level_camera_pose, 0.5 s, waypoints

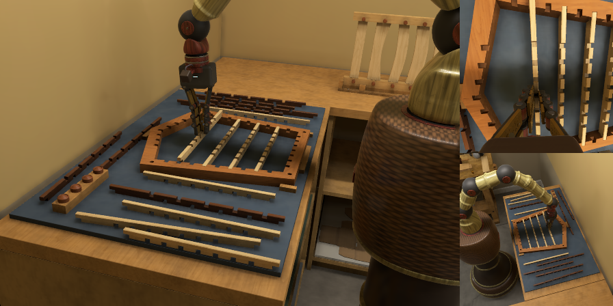R -57 471 1173, 10 99 -3, 96 -10 -27, 9. Base. Camera 537, 2 42 91, 100 -4 0
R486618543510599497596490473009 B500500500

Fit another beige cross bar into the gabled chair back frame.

R486620543509600497596490473000
